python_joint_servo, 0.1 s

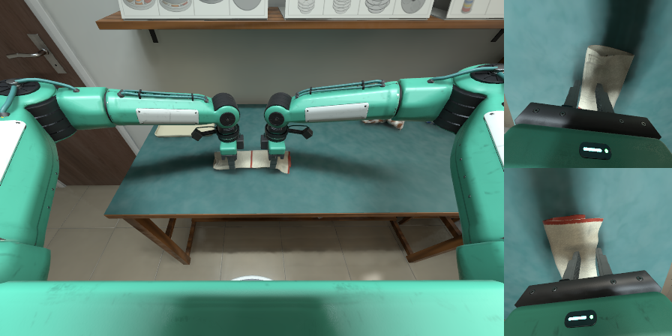R joints 100 27 -108 103 95 -75 -17, 557 -73 810, 1 0 -100, -100 -2 -1, 31. L joints 96 27 -103 103 92 -78 -13, 554 69 810, 1 -1 -100, 100 3 1, 30. Torso joints 499. Base. Head 0 50. Camera 131 0 1286, 64 0 -77, 0 -100 0
right.servo_j([1.739, 0.463, -1.885, 1.790, 1.653, -1.302, -0.296])
right.gripper.move(0.031)
left.servo_j([1.671, 0.477, -1.798, 1.793, 1.609, -1.361, -0.233])
left.gripper.move(0.030)
torso.move(0.499)
base.move(0.000, 0.000, 0.000)
head.move(-0.002, 0.874)

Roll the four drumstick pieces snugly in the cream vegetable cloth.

right.servo_j([1.730, 0.456, -1.883, 1.760, 1.659, -1.306, -0.320])
right.gripper.move(0.030)
left.servo_j([1.665, 0.470, -1.796, 1.765, 1.614, -1.363, -0.255])
head.move(-0.002, 0.871)
